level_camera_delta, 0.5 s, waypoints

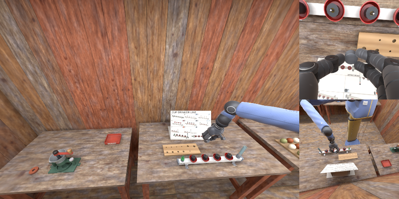R 492 704 560, -1 98 18, -100 0 -6, 19, tips 0 -20 177, 15 23 178, -15 22 178. Base. Camera 884, 0 50 87, 100 1 0

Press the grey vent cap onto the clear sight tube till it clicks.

R685458440500500500485t500503499i500498500m500497499 B500500500
